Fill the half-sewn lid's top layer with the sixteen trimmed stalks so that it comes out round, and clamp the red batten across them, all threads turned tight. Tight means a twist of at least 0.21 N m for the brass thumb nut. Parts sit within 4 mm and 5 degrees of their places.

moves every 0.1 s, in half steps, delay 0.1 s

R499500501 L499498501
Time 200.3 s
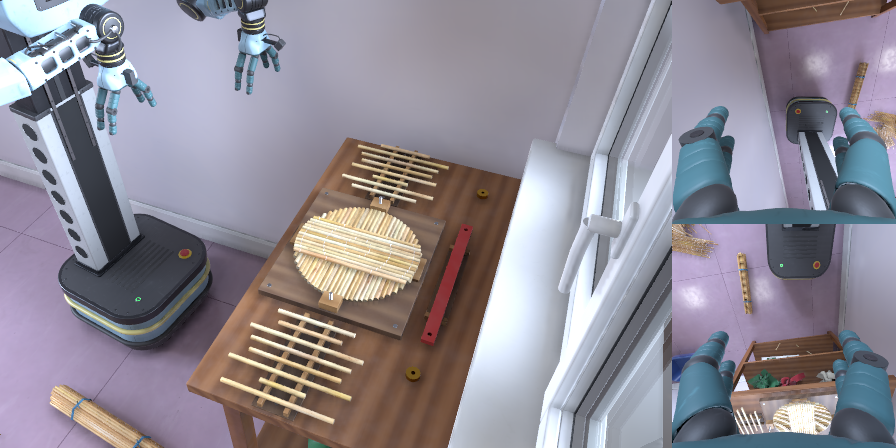C543 R380692551500600500550500587112t519434631i519566631m481566631r481434631e328645495 L450704611500600500450500413112t519566631i519434631m481434631r481566631e404675667

hold
hold
hold
hold
R497498500
L497500500
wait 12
B502500500
B506498501
B512496502
B518495503
B525494504
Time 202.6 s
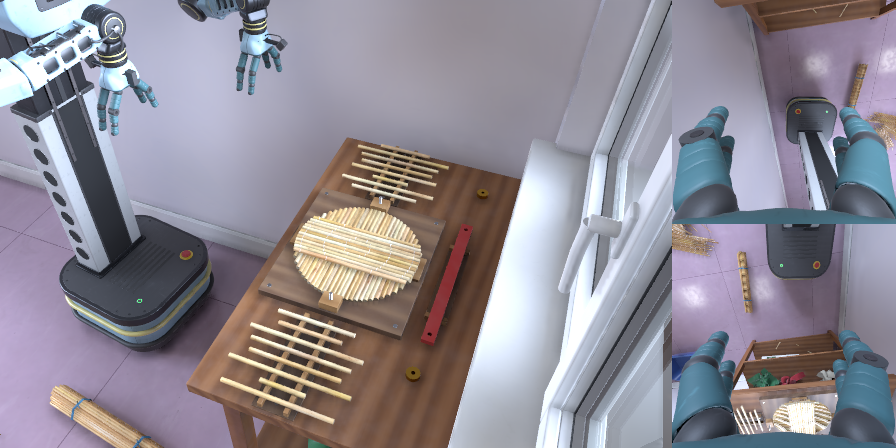C543 R382692549500600500549500587112t519434631i519566631m481566631r481434631e330645494 L452703610500600500451500413112t519566631i519434631m481434631r481566631e406675665

B531492505
B536490506
B541488506
B546487507
L497498500 B550486508
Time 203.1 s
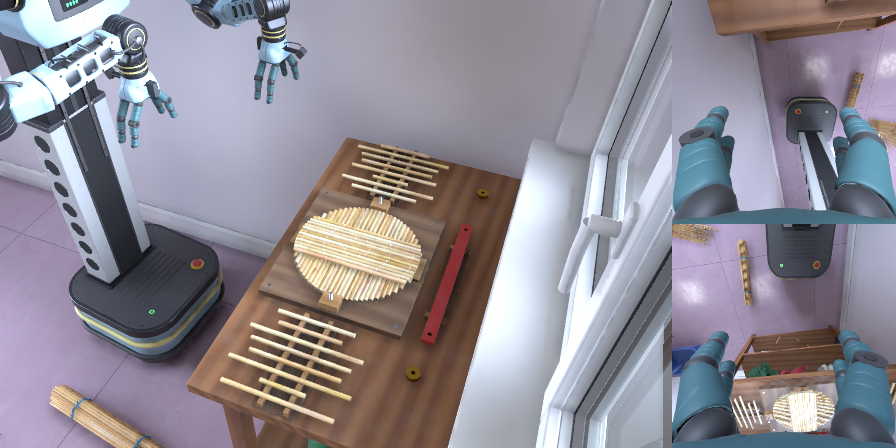C543 R397692537500600500548500588112t519434631i519566631m481566631r481434631e344645482 L465704599500600500452500412112t519566631i519434631m481434631r481566631e417675655

B553486508
B556485509
B559484509
B561484510
B562483509
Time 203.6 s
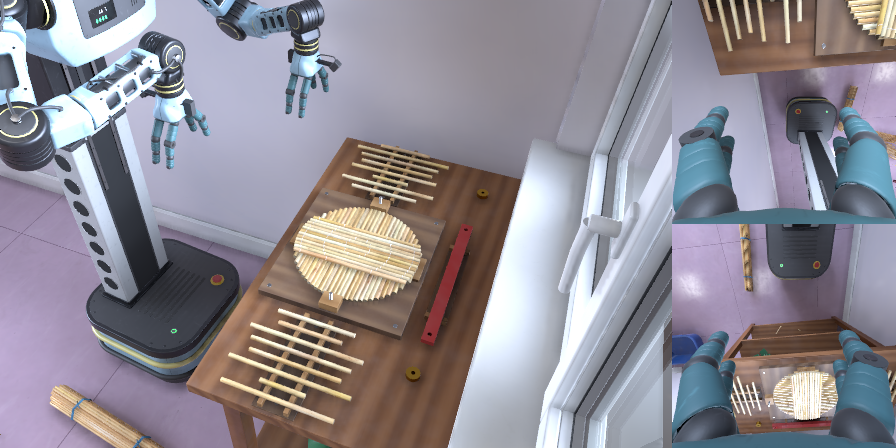C543 R420692519500600500545500589112t519434631i519566631m481566631r481434631e369645463 L487704583500600500455500411112t519566631i519434631m481434631r481566631e436675638

B563483510
B563483510
B562484510
B560484509
B558484509
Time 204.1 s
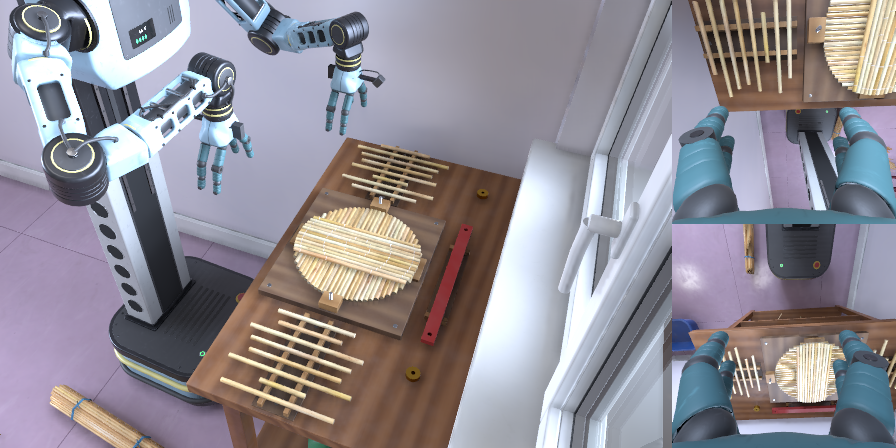C543 R447692499500600500542500591112t519434631i519566631m481566631r481434631e398645441 L511704566500600500458500409112t519566631i519434631m481434631r481566631e459675619

B556485509
B553486508
B549487508
B544487507
B540489506
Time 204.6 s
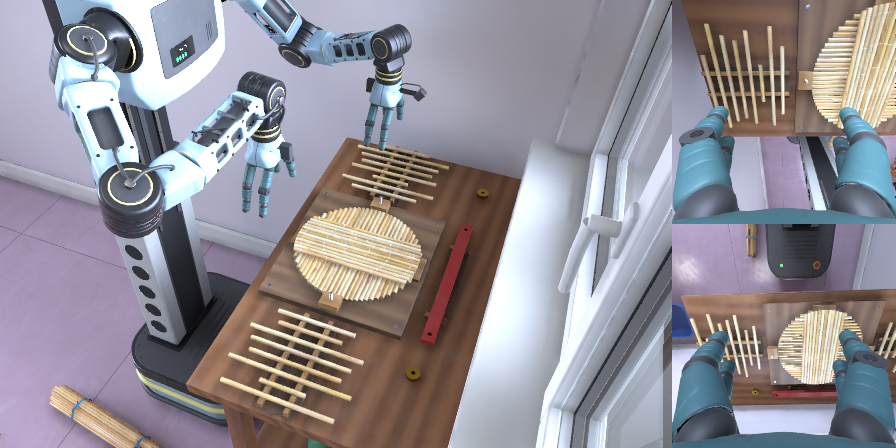C543 R471692483500600500539500592112t519434631i519566631m481566631r481434631e424645423 L533704552500600500461500408112t519566631i519434631m481434631r481566631e479675603

B535490505
B529492505
B523494504
B517496503
B511497501
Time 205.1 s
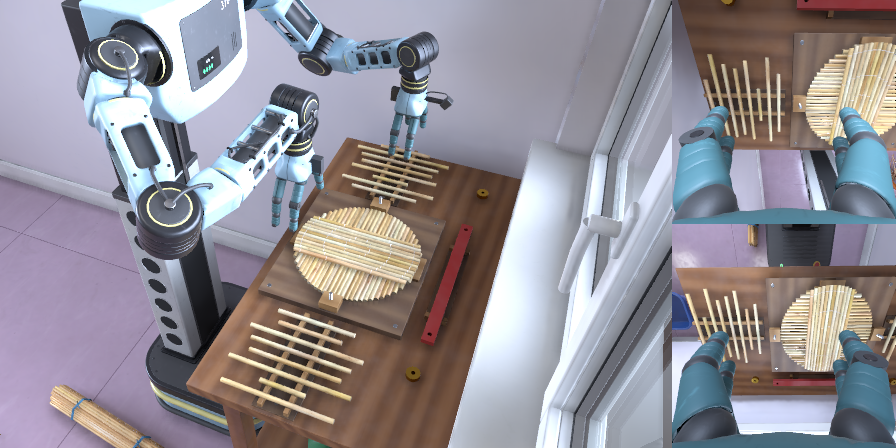C543 R484692474500600500537500593112t519434631i519566631m481566631r481434631e440645413 L546704544500600500463500407112t519566631i519434631m481434631r481566631e492675594

hold
hold
hold
hold
hold
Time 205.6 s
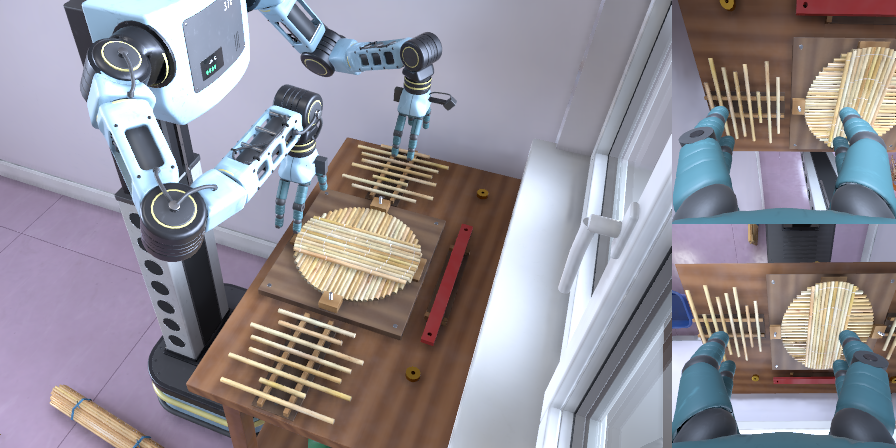C543 R485692474500600500537500593112t519434631i519566631m481566631r481434631e442645411 L546703543500600500463500407112t519566631i519434631m481434631r481566631e494675592

hold
hold
hold
hold
R497502500 L497502500
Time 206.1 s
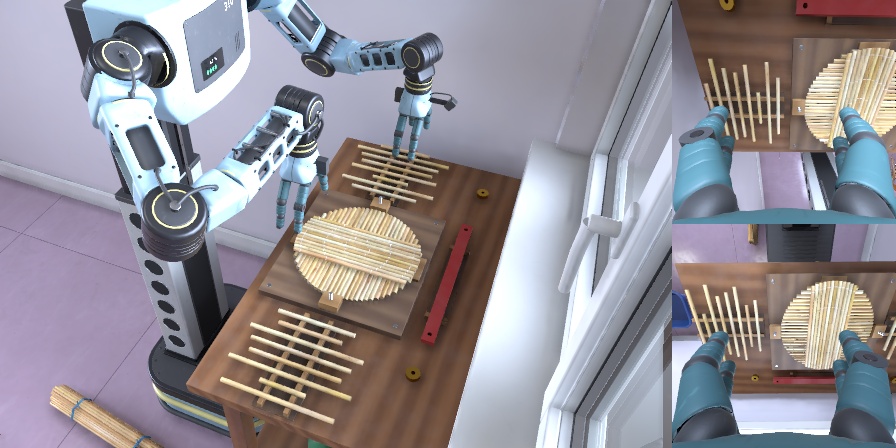C543 R486692473500600500537500593112t519434631i519566631m481566631r481434631e442645411 L547704543500600500463500407112t519566631i519434631m481434631r481566631e494675592

R499514501e500514500 L499514501e501514499
R499532501e501532501 L500530500e501532499
R499550501e500550500 L499550501e501548499
R499566501e499560501 L499564501e499558499
R497568500e499562501 L497568500e497560500
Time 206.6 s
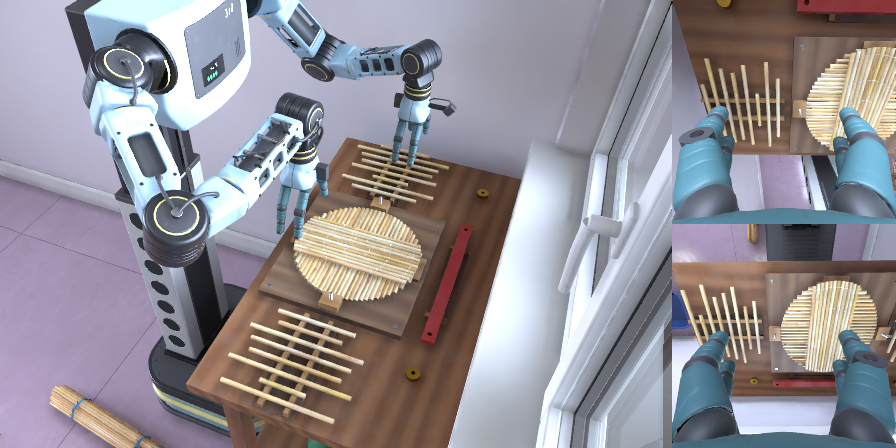C543 R486697474500600500537500593112t519434631i519566631m481566631r481434631e442649411 L547709543500600500463500407112t519566631i519434631m481434631r481566631e494679592

R497564500e499562501 L497564500e499560499
R497560500e500560500 L497560500e500558500
R497558500e500558500 L497558500e501558499
R499556501e500558500 L497556500e501558499
R499554501e501558501 L499554501e501558499
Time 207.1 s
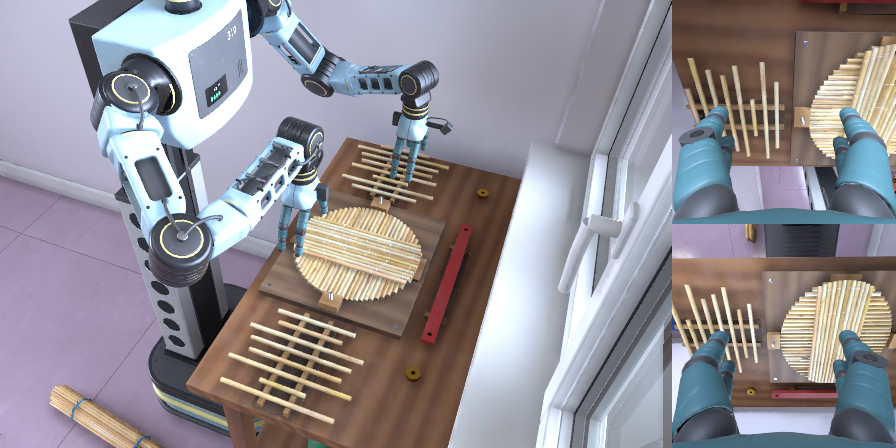C543 R486710474500600500537500593112t519434631i519566631m481566631r481434631e442660411 L547721543500600500463500407112t519566631i519434631m481434631r481566631e494690592

R499550501e503556500 L499550501e504556499
R499540501e504548499 L499538501e506550497
Re503534500
L497510500
R497502500
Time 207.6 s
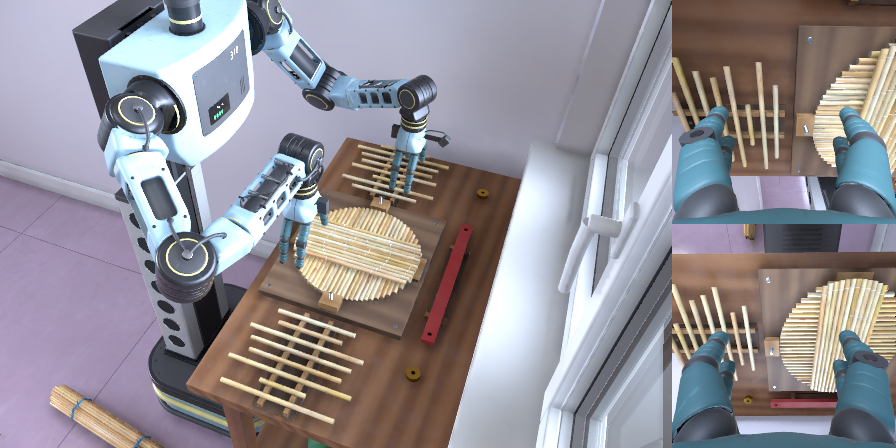C543 R486718474500600500537500593112t519434631i519566631m481566631r481434631e442670411 L547729543500600500463500407112t519566631i519434631m481434631r481566631e494700592

hold
hold
hold
R497500494t500508500i500492500m500492500r500508500 L500500506500508500500t500492500i500509500m500509500r500491500e508492515
R496500487t500512500i500488500m500488500r500512500 L499500511500518500500t500488500i500512500m500512500r500488500e514482530
R495500483t500511500i500489500m500489500r500511500 L501498518500532500500t500488500i500512500m500512500r500488500e520472546
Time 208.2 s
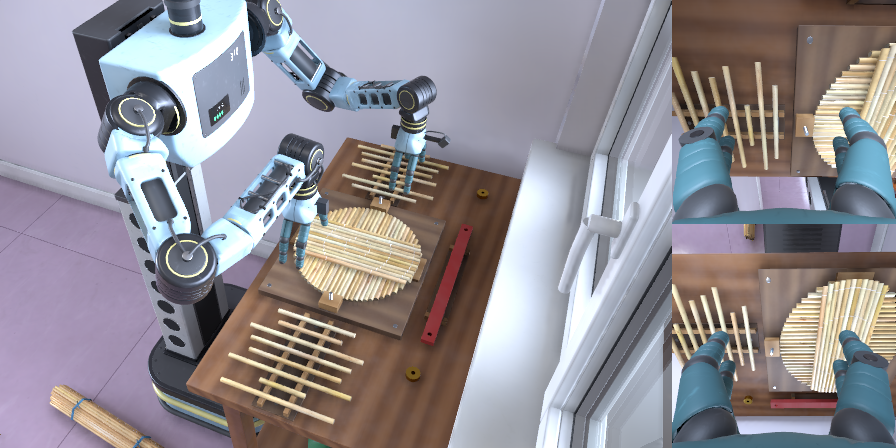C543 R486718473500600500537500593112t519436631i519564631m481564631r481436631e442671411 L547729543500600500462500407112t519564631i519435631m481435631r481565631e494701592

R494500478t500511499i500489499m500489499r500510499 L499498523500542500500t500489500i500511500m500511500r500489500e521464556
R494500473t500511500i500489500m500489500r500511500 L499498525500548500500t500489500i500511500m500511500r500489500e524454562
R493500469t500511495i500489497m500489497r500511497 L499498528500552500500t500489494i500511496m500511496r500489496e524446565
R492500461t500513488i500488490m500488490r500512491 L500500530499552501500t500489489i500511491m500511491r500489491e521446562
R491500457t500516482i500486485m500486485r500514485 L500500530499554501500t500484483i500514485m500514485r500485485e515454552
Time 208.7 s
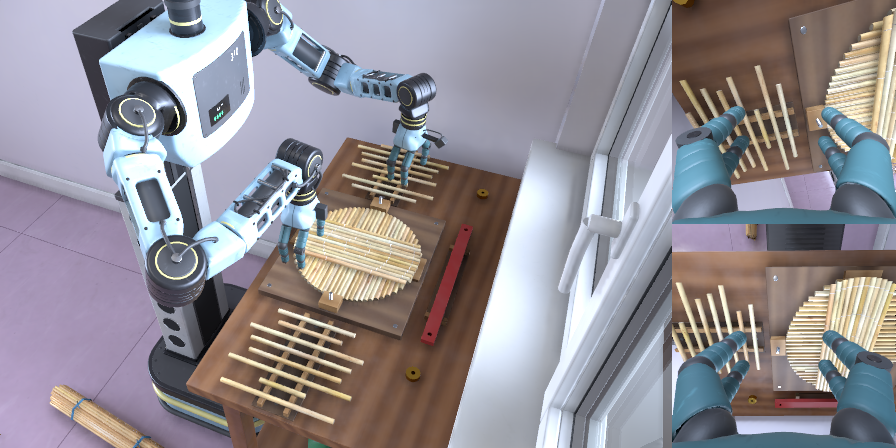C543 R485718469500600500537500593075t519455630i519547631m481547631r481453631e438670409 L547729547500600501440501420075t519545630i519454631m481454631r481547631e498694602

R491500451t500514485i500485483m500485483r500515483 L500500530499554501500t500486485i500515484m500515484r500485484
R490500450t500510490i500488487m500488487r500512487 L499500528500554500500t500489489i500512487m500512487r500488487
R491500449t500509494i500491490m500491490r500509490 L499498528500554500500t500491493i500509490m500509490r500491490
R491500449t500508497i500492495m500492495r500509495 L499498528500554500500t500491497i500508494m500508494r500492494
R491498449t500509498i500491497m500491497r500509497 L500498530500554500500t500490499i500509497m500509497r500492497
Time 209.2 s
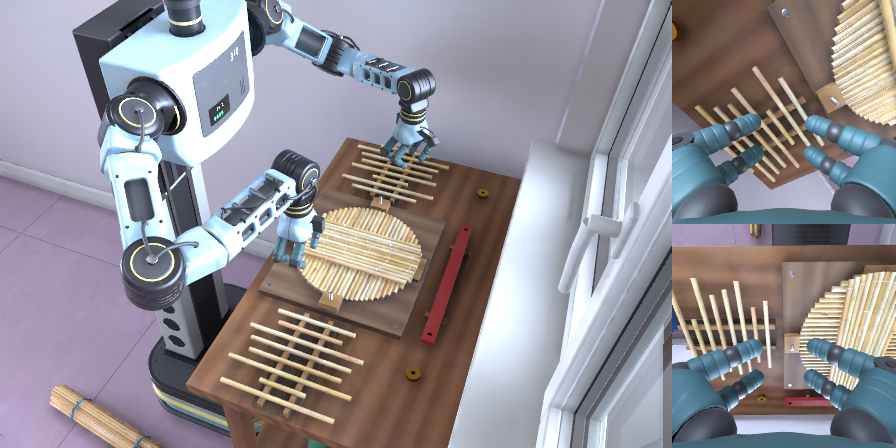C543 R484718460500600500537500593036t519475611i519527612m481527612r481472612e431667405 L547729552500600500416500446037t519525611i519472612m481472612r481527612e500687611

R491498449i500490499m500490499r500510499 L500500530500554500500t500495500i500510499m500510499r500490499
R490498450t500505500i500494499m500494499r500506499 L500500530500552500500t500496500i500506500m500506500r500494500
R488500448t500501500 L500500530500552500500i500505500m500505500r500495500
R490500450t500503499i500496498m500496498r500504498 L499498528500554500500t500496498i500503498m500503498r500497498
R491500449t500501500i500499500m500499500r500501500 L499498528500554500500t500499499i500501499m500501499r500499499
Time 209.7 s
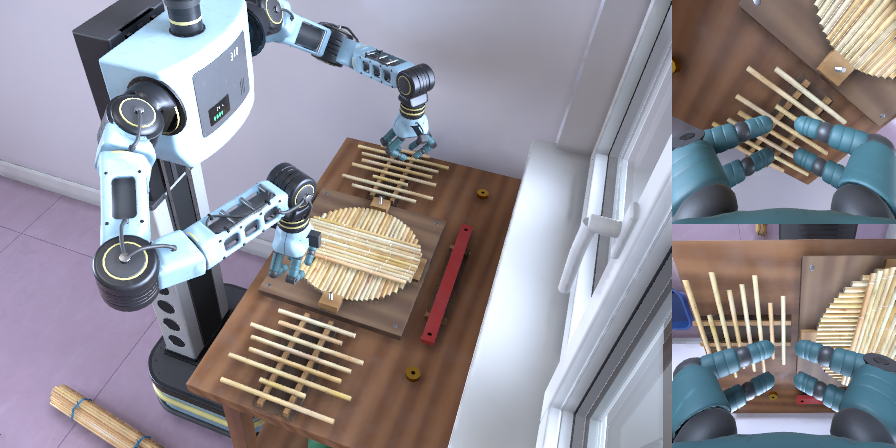C543 R482718451500600500537500593017t519484609i519517609m481517609r481483609e423663402 L548729558500600500402500479017t519516609i519483609m481483609r481517609e499683616

R491500449t500503499i500496498m500496498r500504498 L499498528500554500500i500501500m500501500r500499500
R491500449t500499501i500500501m500500501r500500501 L500500530500554500500t500501501
R490500450i500500501m500500501 L500500530500554500500
R488500448r500499501 L500500530500554500500
R490498450 L499498528500554500500
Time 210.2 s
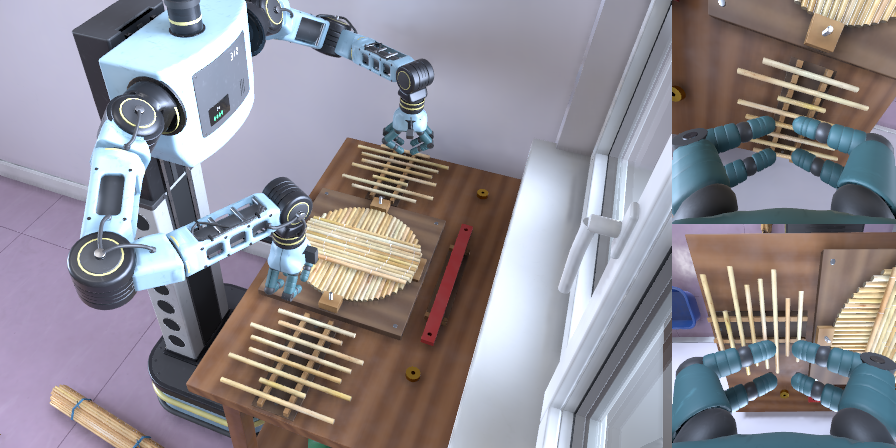C543 R481718441500600500537500593013t519485609i519515609m481515609r481485609e416660401 L548729563500600500401500515014t519515609i519485609m481485609r481515609e498679621

R491498449 L499498528500554500500
R491500449 L499498528500554500500
R490502450 L500500530500554500500
R490504450 L500500530500554500500
R490506450 L500500530500552500500
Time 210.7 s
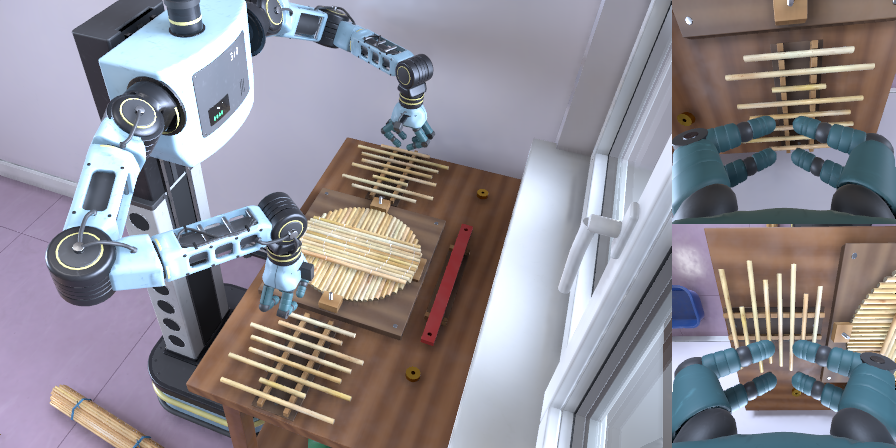C543 R480718431500600500537500593014t519485609i519515609m481515609r481485609e410656400 L548729568500600500413500548014t519515609i519485609m481485609r481515609e497674625

R490510450 L500498530500552500500
R491516451500502500500 L500498530500554500500
R491522454 L502498528500554500500
R492528459 L500500527500554500500
R492532464 L500500530500554500500
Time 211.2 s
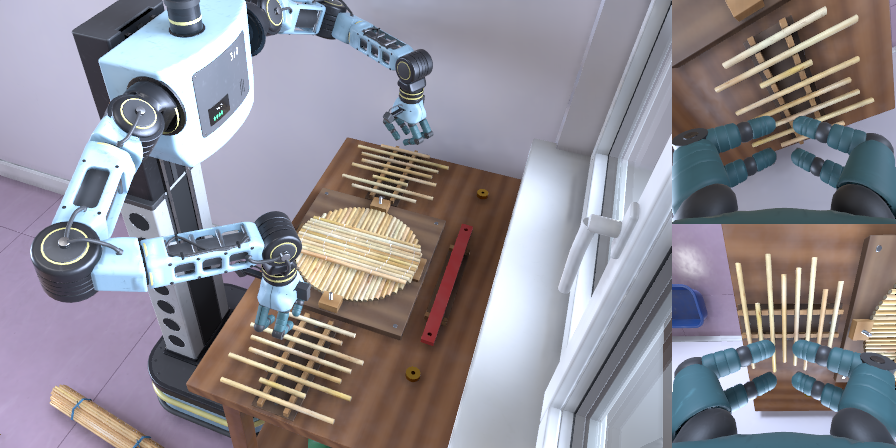C543 R478721422500600501538500593014t519485609i519515609m481515609r481485609e405654400 L548729574500600500435500576014t519515609i519485609m481485609r481515609e495670629

R493538469 L499502528500554500500
R494540476 L500502530500554500500
R495542480 L499502528500554500500
R496540487 L500502530500554500500
R495536491 L500504530501554499500
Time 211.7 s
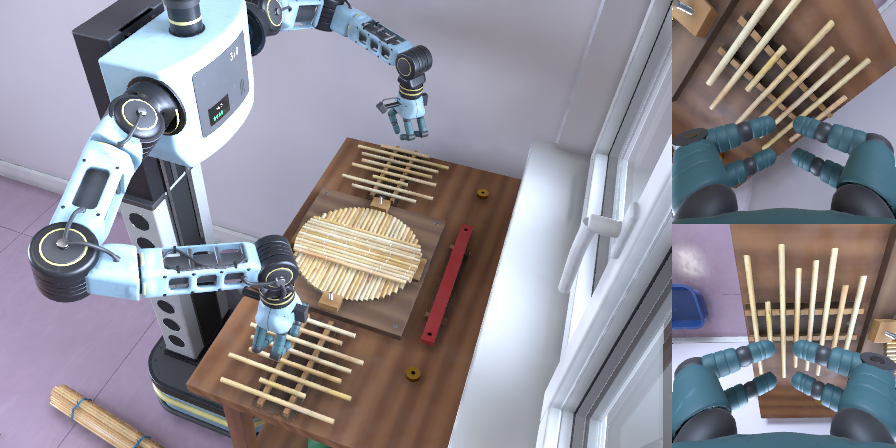C543 R477728416500600501538500593014t519485609i519515609m481515609r481485609e404655400 L549730579500600500465500594014t519515609i519485609m481485609r481515609e494665632

R496530496 L500504530501554499500
R496526496 L499506528500554500500
R499522499 L499508528500554500500
R497520500 L500510530500552500500
R499516501 L500514530500552500500
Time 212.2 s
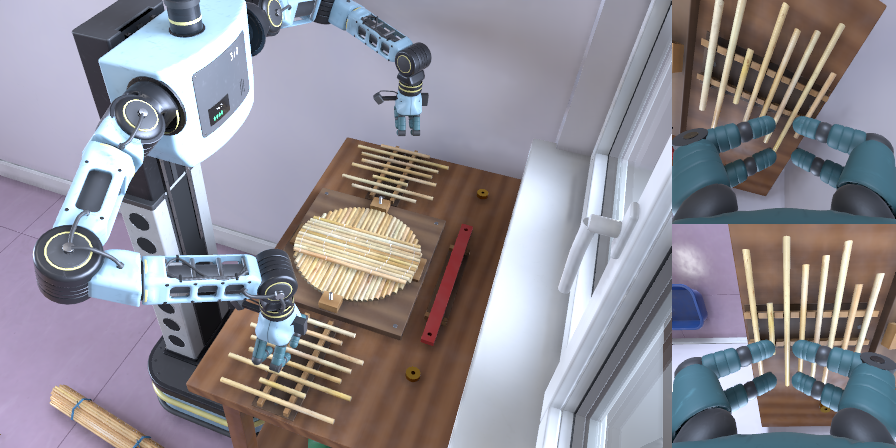C543 R477734414500600500538500592014t519485609i519515609m481515609r481485609e405657400 L549731584500600500501500600014t519515609i519485609m481485609r481515609e492661634

R499514501 L499518528500550500500
R499512501 L500522524500544500500
R497510500 L499524520500536500500
R497508500 L499526514500524500500
R497506500 L497524508500516500500
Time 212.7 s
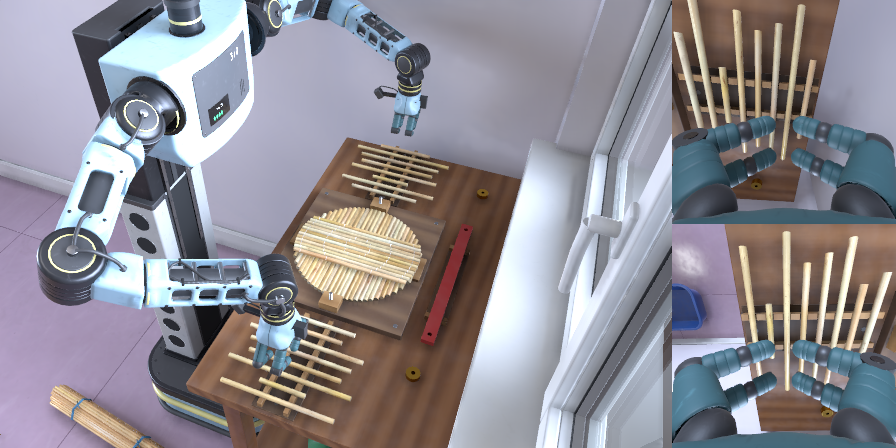C543 R477737414500600500538500592014t519485609i519515609m481515609r481485609e405658401 L549734589500600500531500595014t519515609i519485609m481485609r481515609e491659635

L498516504
hold
L499502501
Rt500501500i500499500m500499500r500501500
Rt500503498i500496498m500496498r500504498 Lt500497499i500504498m500504498r500496498
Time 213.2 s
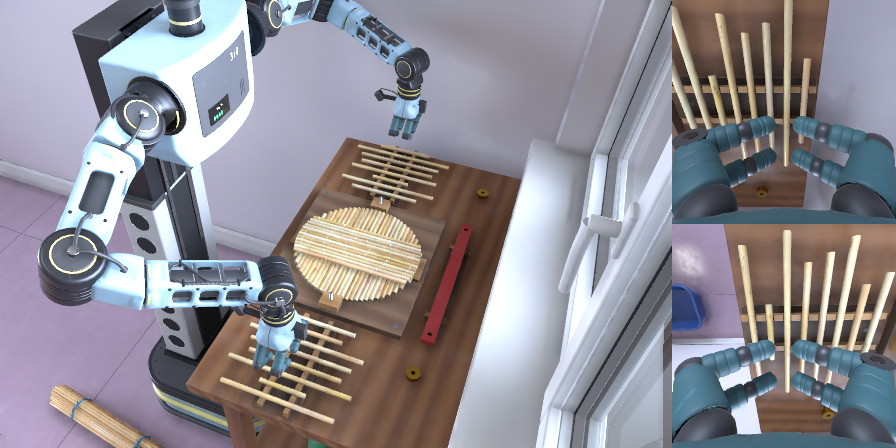C543 R477738414500600500538500592014t519485609i519515609m481515609r481485609e405658401 L549738590500600500538500592014t519515609i519485609m481485609r481515609e491660635

Rt500501500i500499500m500499500r500501500 Lt500499500i500501500m500501500r500499500
Rt500503498i500495497m500495497r500505497 Lt500497498i500505497m500505497r500495497
R500500500t500500501i500500501m500500501r500500501 Lt500500501i500500501m500500501r500500501
Rt500502498i500496498m500496498r500504498 Lt500497498i500504498m500504498r500496498
Rt500500501i500501502m500501502r500499502 Lt500495497i500506496m500506496r500494496
Ri500501501m500501501r500499501 Lt500500501i500499501m500499501r500501501
Lt500502502
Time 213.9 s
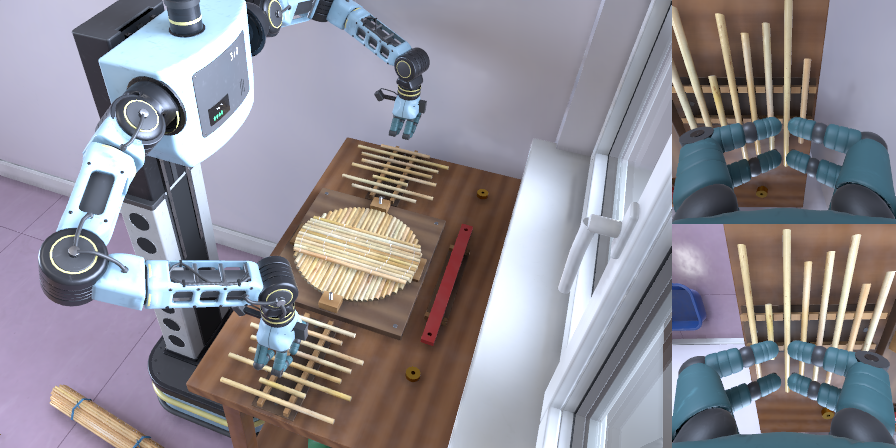C543 R477738414500600500538500592007t519488608i519511608m481511608r481489608e406658401 L549738590500600500538500593002t519510607i519491606m481491606r481509606e491660635

Lr500504503
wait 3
R496498501
L496498501
hold
hold
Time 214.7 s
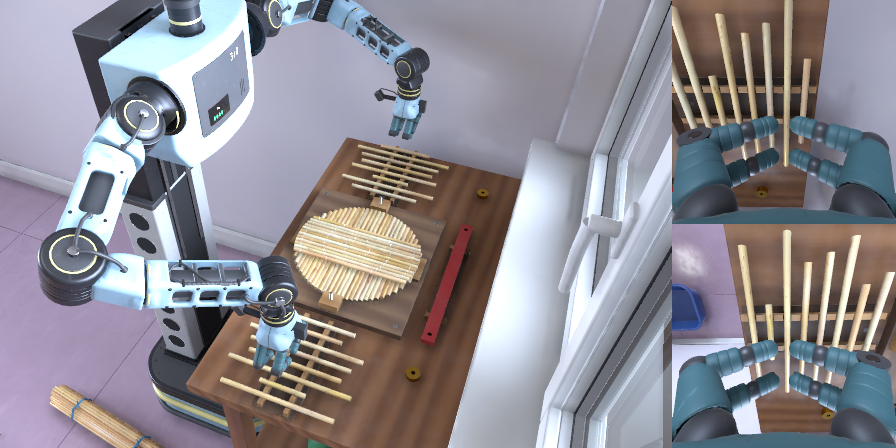C543 R477738414500600500538500592009t519487609i519512609m481512609r481488609e405658401 L549738591500600500538500593009t519513609i519487609m481487609r481512609e491660635

hold
R497500500
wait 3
R499498501
Re501502499 Le499508501
Re500506497 Le499510501
Re499512499 Le498512504
Re496516498 L497498500e498514504
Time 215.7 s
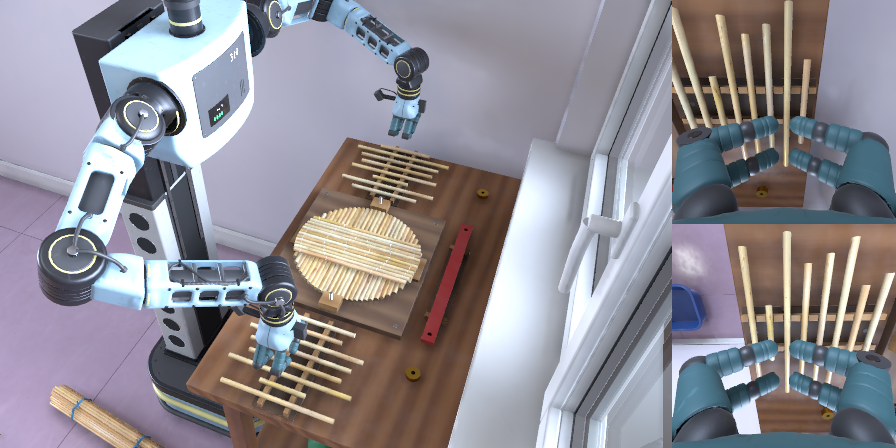C543 R477738414500600500538500593009t519487609i519512609m481512609r481488609e405658401 L549737591500600500538500593009t519513609i519487609m481487609r481512609e491660635

Re496522498 Le498516504
Re494524500 Le498518504
R497498500e494528500 L500496500e498518504
Re494530500 Le498520504
Re494532500 Le498522504
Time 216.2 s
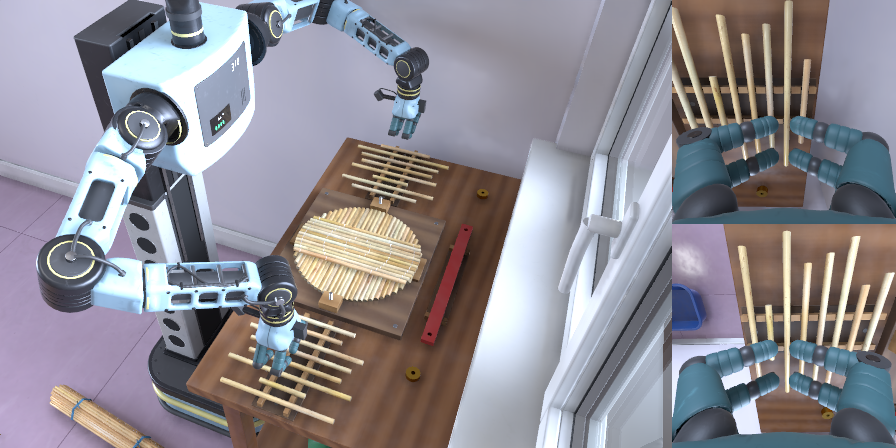C543 R477737414500600500538500592009t519487609i519512609m481512609r481488609e404662400 L549737590500600500538500593009t519513609i519487609m481487609r481512609e491663636

Re496532498 Le497522506
Re496536498 Le497526506
Re496542498 Le497530506
R499498501e494548500 Le497534506
Re496548498 Le496536504
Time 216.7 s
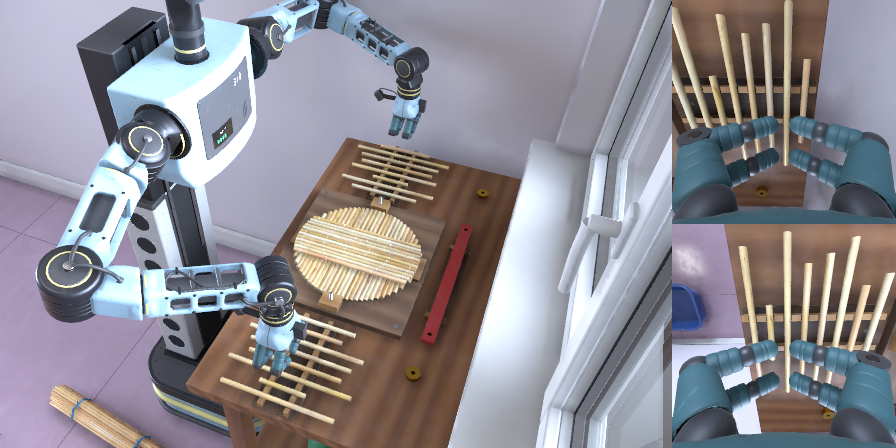C543 R477737414500600500538500592009t519487609i519512609m481512609r481488609e402668400 L549737590500600500538500593009t519513609i519487609m481487609r481512609e490667637

Re497548500 L496498501500500500500e496538504
Re497550500 Le496542504
Re499552499 Le497546503
Re500554500 L499500501e499550501
Re501554499 Le499552501
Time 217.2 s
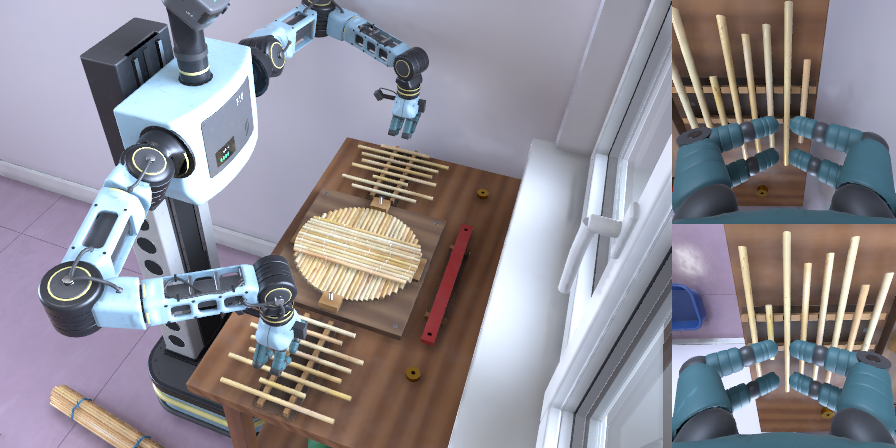C543 R477737414500600500538500592009t519487609i519512609m481512609r481488609e401677400 L549737590500600500538500593009t519513609i519487609m481487609r481512609e489674638

Re503554500 Le500554500
Re504554499 Le500556500
Re506554497 Le501560499
Re507554499 L497500500e504564499
Re509552498 Le506568497
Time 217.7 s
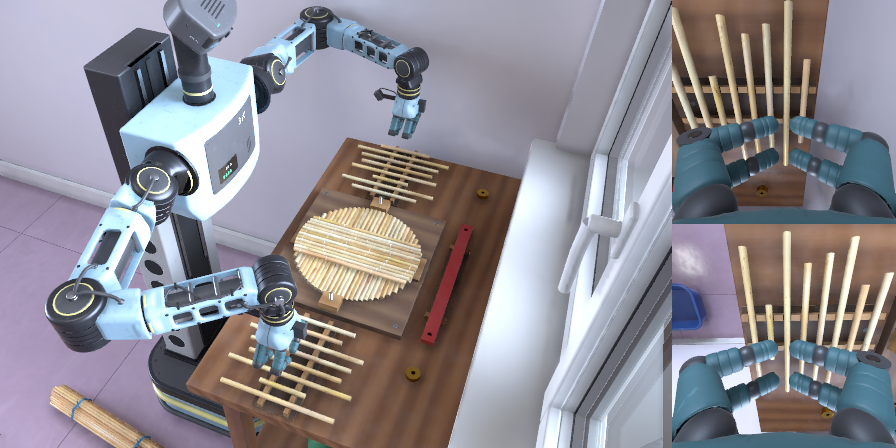C543 R477737414500600500538500592009t519487609i519512609m481512609r481488609e401687400 L549737591500600500538500593009t519513609i519487609m481487609r481512609e489683638

R497502500e510552499 Le507570496
Re510548499 Le509568495
Re510542499 Le509562495
Re510534499 Le509552495
Re509526498 L499502501e509544495
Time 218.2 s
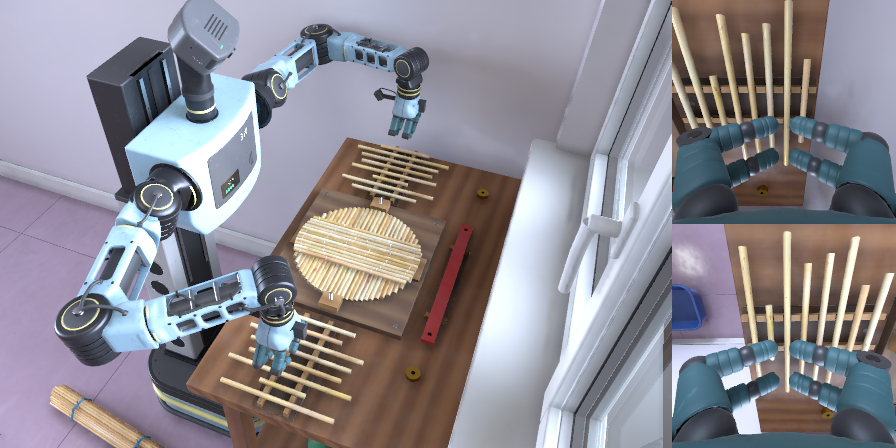C543 R477737414500600500538500593009t519487609i519512609m481512609r481488609e402696400 L549737590500600500538500593009t519513609i519487609m481487609r481512609e490695637

Re507520499 Le507534496
R499502501
Le504516499
hold
hold
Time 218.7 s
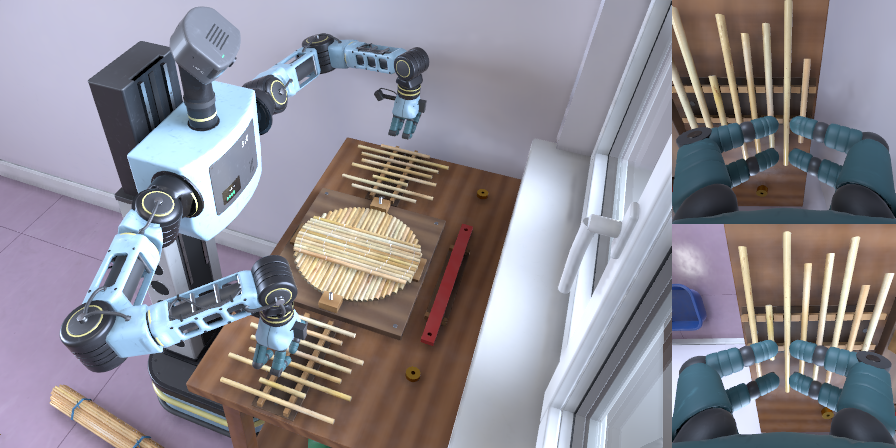C543 R477737414500600500538500592009t519487609i519512609m481512609r481488609e403700400 L549737591500600500538500593009t519513609i519487609m481487609r481512609e491701637

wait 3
L497500500
hold
L497498497
L497496497500502500500
L499494496e507502499
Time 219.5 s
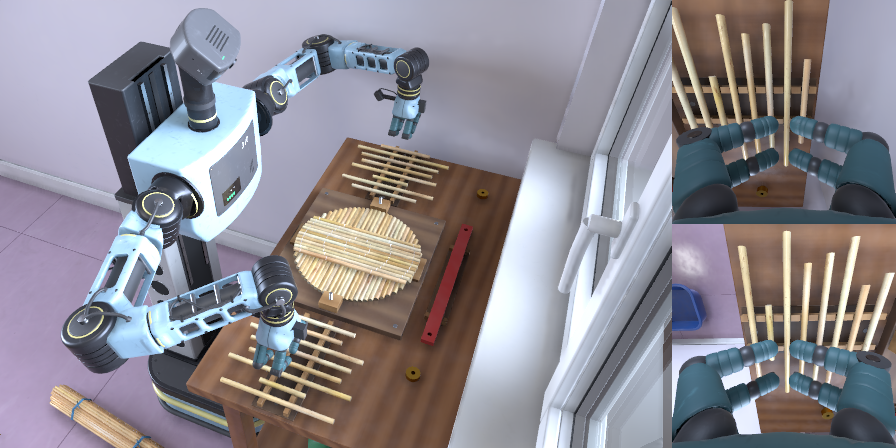C543 R477737414500600500538500593009t519487609i519512609m481512609r481488609e404701400 L549737590500600500538500593009t519513609i519487609m481487609r481512609e491701637

L500492494e507498499
L499490493500502500500e507494499
L499488493e507492499
Re501498499 L499488493500504500500e506488497
L499486493
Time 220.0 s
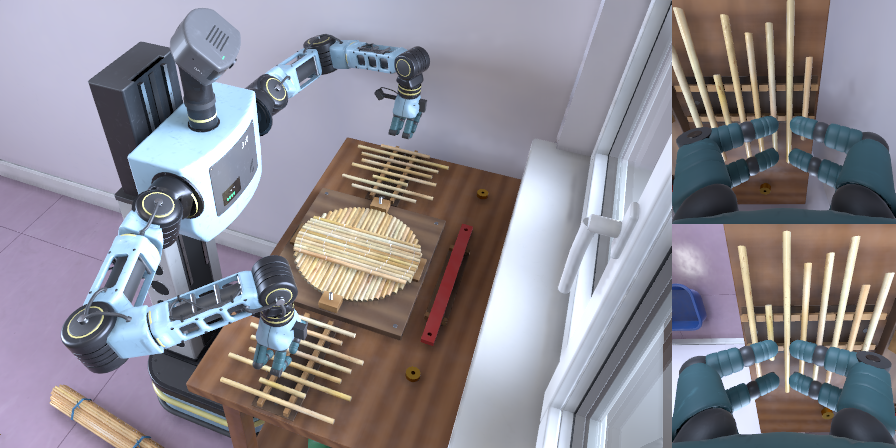C543 R477738414500600500538500592009t519487609i519512609m481512609r481488609e404701400 L549736589500600500539500592009t519513609i519487609m481487609r481512609e492701636

L500484494
L499484496
L499482499
L500482500
L500482503
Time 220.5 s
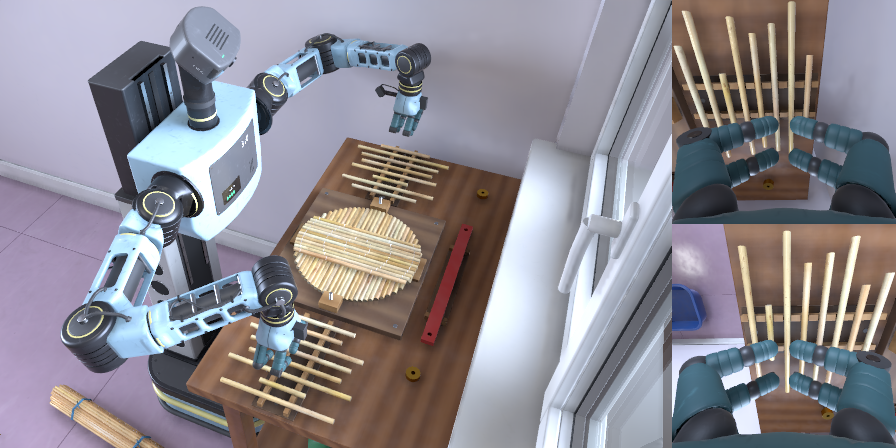C543 R477738414500600500538500592009t519487609i519512609m481512609r481488609e404700400 L550733588500600500540500591009t519513609i519487609m481487609r481512609e494700635

L498482504
L498484507501498499500
L497484508
L497486508
L497488508500498500500
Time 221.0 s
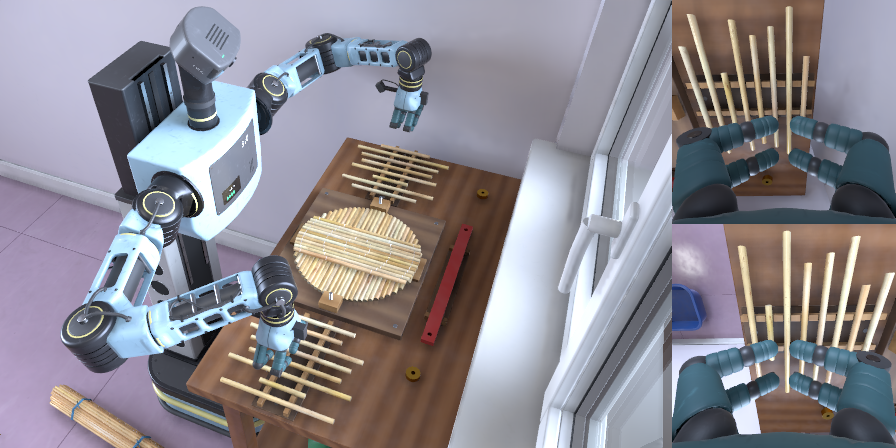C543 R477738414500600500538500593009t519487609i519512609m481512609r481488609e404700400 L550730589500600500540500592009t519513609i519487609m481487609r481512609e494700635

L495490507
L497492506500496500500
L497492506
hold
hold
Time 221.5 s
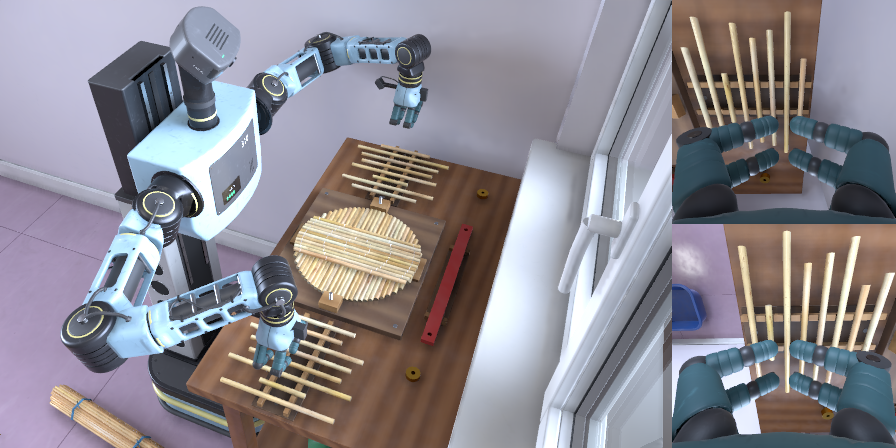C543 R477738414500600500538500592009t519487609i519512609m481512609r481488609e404700400 L549728590500600500538500592009t519513609i519487609m481487609r481512609e494699635

hold
hold
L497516500
L497534500
L496546501497500500500
L497546503
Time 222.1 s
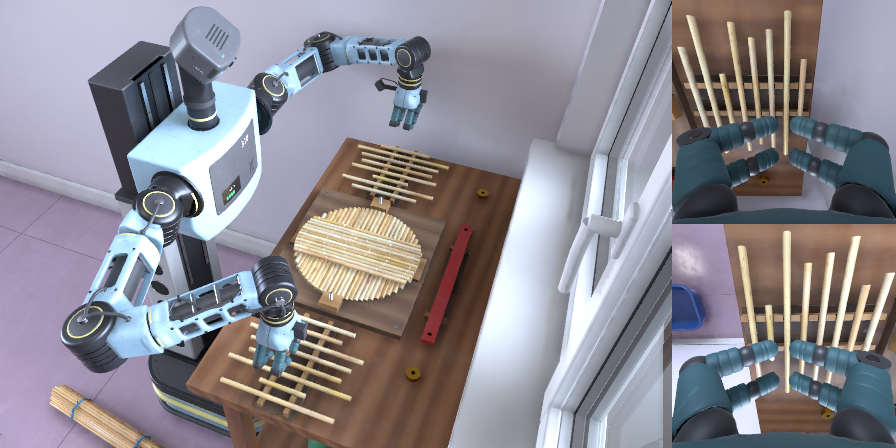C543 R477738414500600500538500593009t519487609i519512609m481512609r481488609e404700400 L549731590500600501538499593009t519513609i519487609m481487609r481512609e493699636

L497538503
L497530500
L497518500
hold
hold
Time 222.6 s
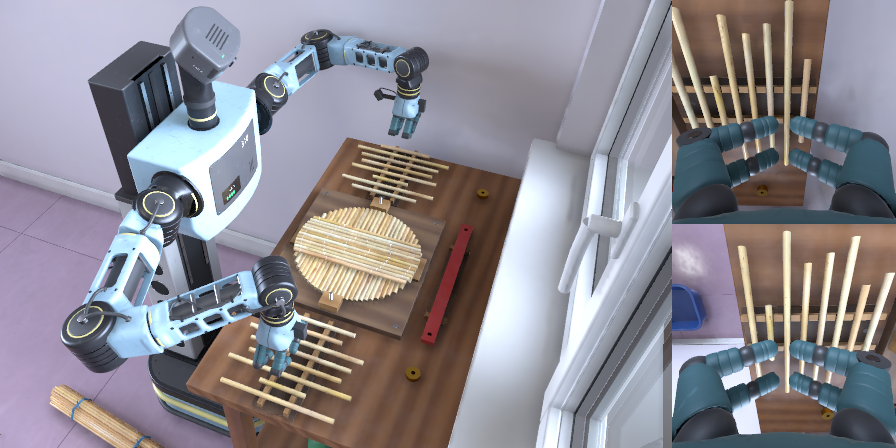C543 R477738414500600500538500592009t519487609i519512609m481512609r481488609e404700400 L549737590500600499538501593009t519513609i519487609m481487609r481512609e490698637

hold
hold
R501530501 L500532503
R504562502 L501564504
R508588503 L501590507
R508596503499498499500 L501596507
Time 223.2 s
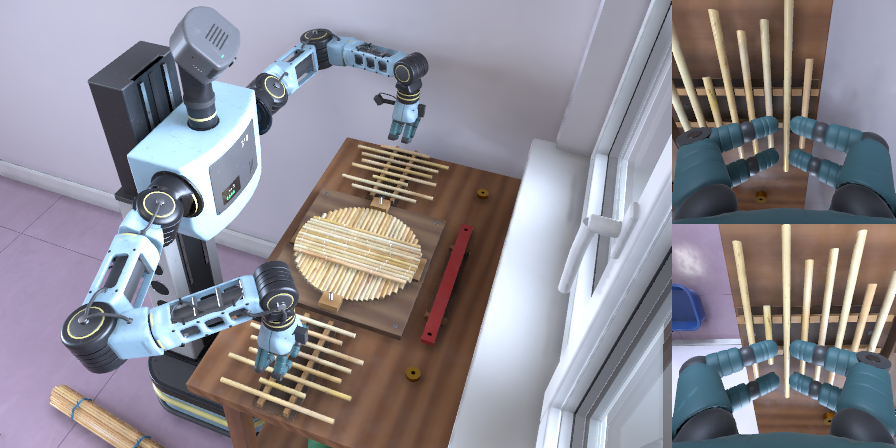C543 R477743414500600500538500592009t519487609i519512609m481512609r481488609e403701400 L549743591500600499538501593009t519513609i519487609m481487609r481512609e490698638

R506584503 L500584506
R503568503 L498566504
R501548501 L499546501
R500532500t500505500i500495500m500495500r500505500 L499532501t500495500i500505500m500505500r500495500
R497520500500500500500 L499520501
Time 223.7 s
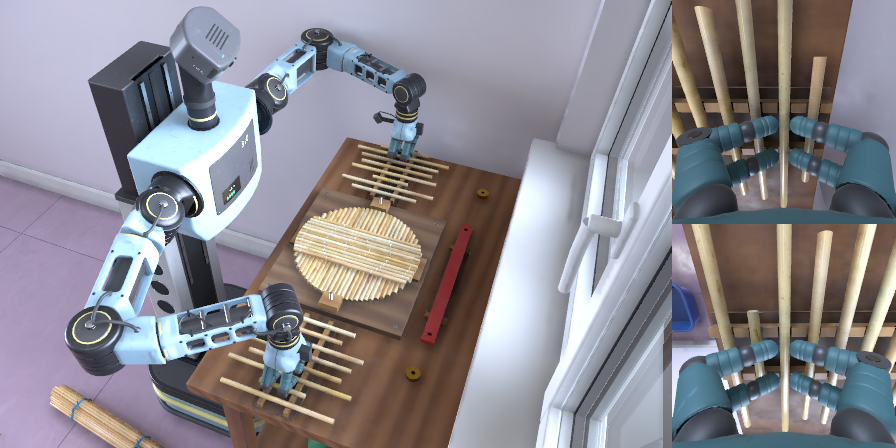C543 R478757415500600500537500593009t519487609i519512609m481512609r481488609e403703400 L550757591500600499538501593009t519513609i519487609m481487609r481512609e489698638

R497512500t500505500i500495500m500495500r500505500 L499512501t500495500i500505500m500505500
Rt500501500i500499500m500499500r500501500 Lt500499500i500501500m500501500r500499500
Rt500502499i500497498m500497498r500503498 Lt500498499i500503498m500503498r500497498
R499502501t500502498i500496497m500496497r500503497 L497500500t500498498i500504497m500504497r500497497
R499496501 L497494500
R499486501m500497498 L497484500r500497498
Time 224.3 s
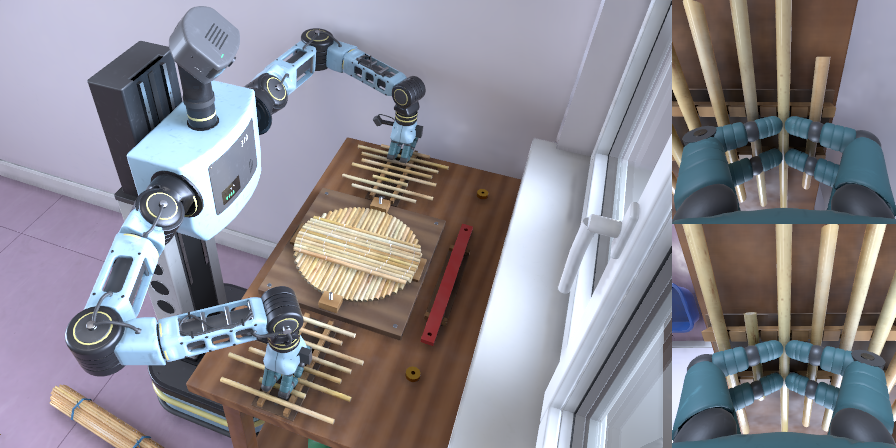C543 R478758415500600500537500593001t519492609i519509608m481509608r481492608e403704400 L550758592500600499538501593001t519508608i519491608m481491608r481508608e489698638

R497472500 L499468501m500503498
R497450500 L500444500
R500432503i500496497m500496497r500504497 L496422496t500498498i500504497m500504497r500496497
R508416520 L487414471499500501500
R518412543501500499500t500503498i500495497m500495497r500505497 L476416441497500503500t500497498i500506497m500505497r500495497
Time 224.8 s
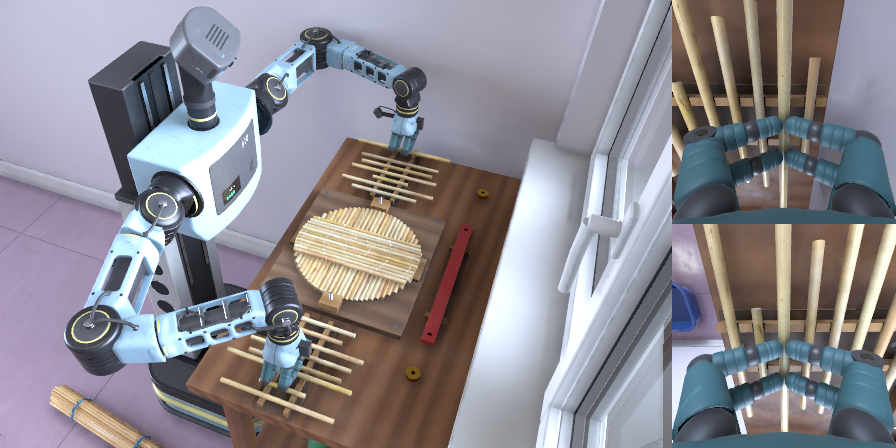C543 R478751415500600500537500593001t519492608i519509608m481509608r481492608e403703400 L550750591500600499538501593001t519508608i519491608m481491608r481508608e489697638

R532432574506500497500i500494496m500494496r500506496 L463440406496500504500t500496498i500506496m500506496r500494496
R543460601509500498500t500504497i500493496 L456466383493500504500i500507496m500507495
R551482618510500496500i500493495m500493495r500507495e596522504 L449484370493500504500t500495497i500507495r500493496
R555494626510500496500t500505497 L448494363490500504500r500493495
R555498629510500496500 L446498360490500504500
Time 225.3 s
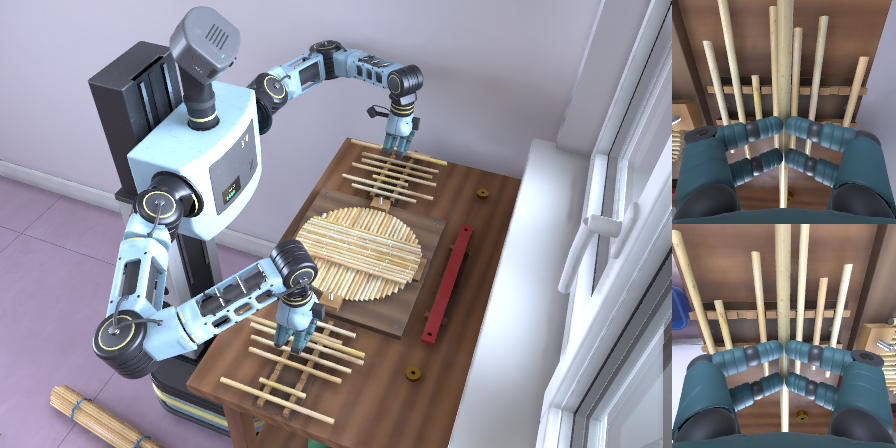C543 R486741431502600503537496593001t519492608i519509608m481509608r481492608e415705399 L543741573498600496538504593001t519508609i519491608m481491608r481508608e496704634

R555500631510500496500 L446498360490500504500e567548428
R555500631510500496500 L444498359490500504500e567532422
R555500631512500495500 L444498359488500505500e565522417
R555500631512500495500 L444500359488500505500e562510417
R555502631512500495500 L444500359488500505500e560510405
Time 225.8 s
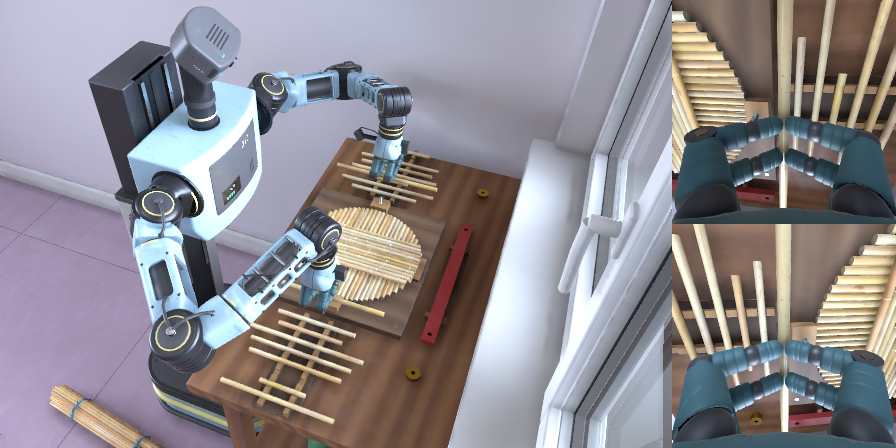C543 R497741455504600509537490592001t519492609i519509608m481509608r481492608e436710404 L533741546496599490537510592001t519508609i519491608m481491608r481508608e509712620

R556506630512500495500 L444502359490500504500
R554512624 L447508364490500504500
R543530601509500495500 L453526386491500502500
R530544575 L464544413
R518550546 L476550446
